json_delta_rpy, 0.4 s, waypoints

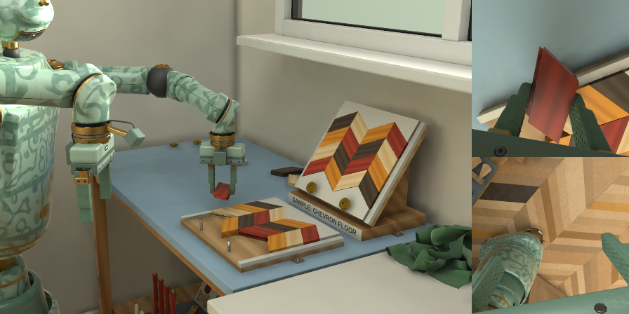R 417 -382 215, 0 0 -100, 0 -100 0, 110. L 593 122 71, 0 -1 -100, 100 -5 0, 43. Base. Camera 760 -1437 628, -8 95 -29, 100 8 0

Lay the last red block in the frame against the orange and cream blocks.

{"right": {"position": {"x": 0.0, "y": -0.1, "z": -0.1}}, "left": {"position": {"x": -11.3, "y": -29.7, "z": 0.1}, "rotation": {"roll": 0.1, "pitch": -0.2, "yaw": -31.3}, "grip": 0.27}, "base": {"forward": 0.0, "left": -0.1, "turn_left": 0.0}}
